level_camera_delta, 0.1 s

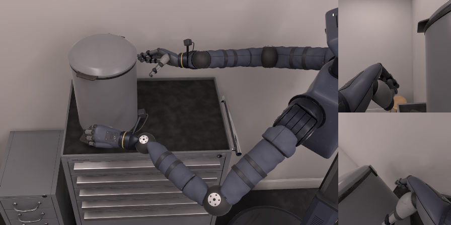R -50 1025 1278, -86 33 -40, -43 -3 90, 96, tips 15 -12 123, 21 106 124, 4 106 125, -13 107 122, -28 104 102. L -238 1099 986, -64 54 54, 75 59 30, 0, tips 21 -44 80, 18 -46 124, 6 -43 74, -10 -40 66, -22 -38 60. Camera 1272, 3 71 70, 100 -4 0

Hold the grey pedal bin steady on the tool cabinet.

R488504497502499495500 L489526514483505498500t500500500i500498501m500500500r500500501l500500500
